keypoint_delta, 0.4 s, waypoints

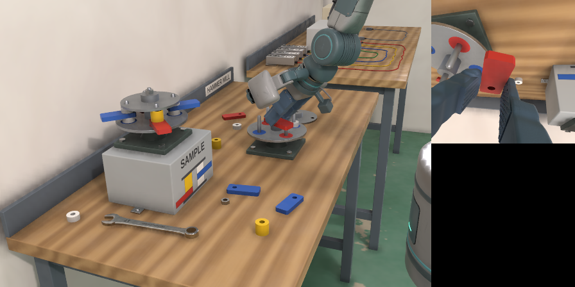R 120 398 1087, -47 76 45, -74 -6 -67, 29. Camera 530, -2 39 92, 100 4 0

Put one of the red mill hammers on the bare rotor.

R516493544536511496541509534
